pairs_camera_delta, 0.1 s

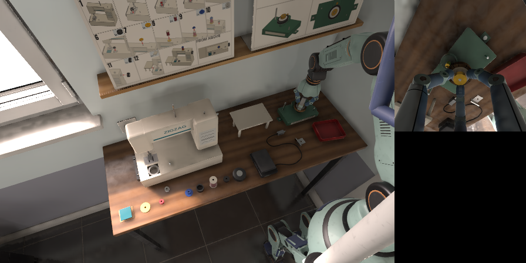R 498 -133 1121, 6 54 84, 48 72 -50, 30, tips 0 -23 146, 20 11 147, -20 12 147. Base. Camera 1740, -6 -54 -84

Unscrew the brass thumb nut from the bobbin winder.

position x=+0 y=+1 z=+2 rotation rx=-0.1 ry=-0.6 rz=-1.0 grip=-9 thumb thumb_x=+0 thumb_y=+5 thumb_z=+0 index index_x=-4 index_y=-2 index_z=+0 middle middle_x=+4 middle_y=-3 middle_z=+0 | base forward=+0 left=+0 turn_left=+0.0
